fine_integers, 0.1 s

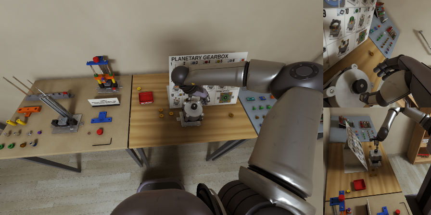R 476 -196 175, 0 0 -100, 0 -100 0, 47, tips 13 9 105, 18 69 105, 3 69 105, -10 70 102. Base. Camera 122 -7 670, 55 -4 -83, -7 -100 0
47591,-19622,17464,31369,69,-19,4727,1266,936,10458,1752,6926,10527,332,6920,10522,-1038,6964,10217,0,0,0

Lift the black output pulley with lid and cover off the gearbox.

47565,-19624,16282,31367,79,-20,4679,1262,961,10459,1756,6924,10500,334,6926,10530,-1041,7010,10195,0,4,0
